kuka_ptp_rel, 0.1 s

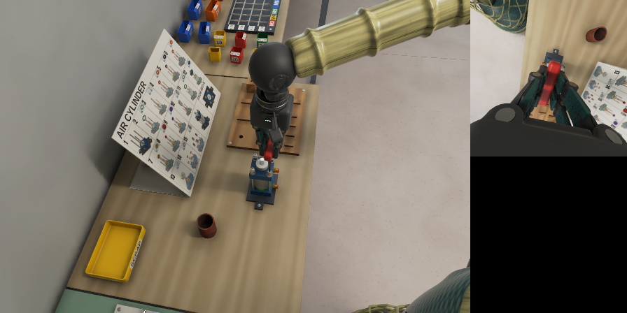R joints 161 30 37 108 -36 -77 116, 616 -161 255, 0 1 -100, 96 28 0, 17. Torso joints 453. Base. Camera 403 276 921, 33 -46 -83, -86 -51 -7

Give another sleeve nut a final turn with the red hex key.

PTP_REL {A1 0.06, A2 -0.03, A3 0.02, A4 -0.13, A5 0.07, A6 -0.14, A7 -0.07}
GRIP(0.0)
